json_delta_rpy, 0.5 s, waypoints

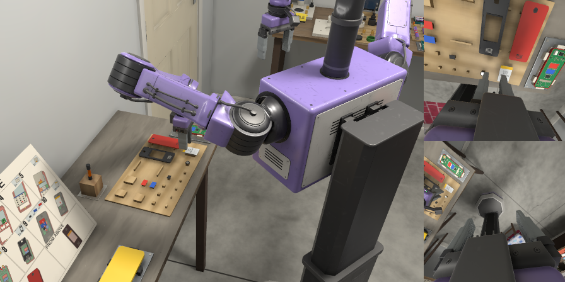R 400 -138 357, 0 0 -100, 0 -100 0, 94. L 458 165 76, 1 0 -100, 61 -79 0, 26. Base. Camera -523 771 962, 64 -47 -61, -57 -82 3

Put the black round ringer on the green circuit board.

{"right": {"position": {"x": 0.4, "y": 0.0, "z": -0.2}, "rotation": {"roll": -0.1, "pitch": 0.0, "yaw": 0.0}}, "left": {"position": {"x": -34.3, "y": 12.0, "z": -27.6}, "rotation": {"roll": 0.1, "pitch": 0.4, "yaw": 0.0}}, "base": {"forward": -0.1, "left": 0.0, "turn_left": 0.0}}
